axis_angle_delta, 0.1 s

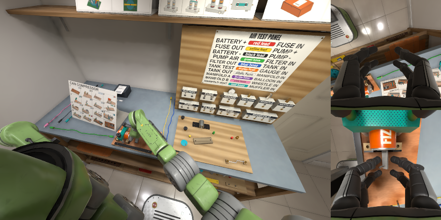R 440 298 53, 7 25 -96, 100 -1 7, 21, tips 19 -18 147, 18 18 147, -18 17 147, -18 -18 147. L 203 587 148, 3 11 -99, 32 94 12, 37, tips 18 27 146, 18 -27 147, -18 -26 146, -18 26 146. Base. Camera 110 21 747, 65 15 -74, 23 -97 0

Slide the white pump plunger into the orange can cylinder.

right position: -0.1 -0.1 0.0; rotation: 0.20 0.97 0.12 0.5; gripper: 2.1; thumb: 0.0 -0.1 0.0; index: 0.0 0.0 0.0; middle: 0.0 0.0 0.0; ring: 0.0 0.0 0.0
left position: 0.0 0.0 0.0; gripper: 3.8; thumb: 0.0 0.0 0.0; index: 0.0 -0.1 0.0; middle: 0.0 0.0 0.0; ring: 0.0 0.0 0.0
base: 0.0 0.0 0.0
